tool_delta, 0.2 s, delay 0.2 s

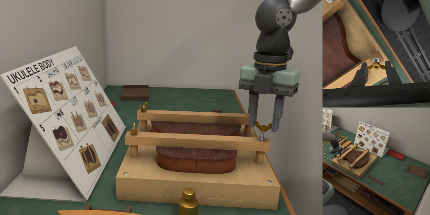R 226 248 669, 1 100 0, 82 0 -57, 39. Base. Camera 398, 0 31 95, 100 -1 0

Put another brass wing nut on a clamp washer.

R501498502500500500490
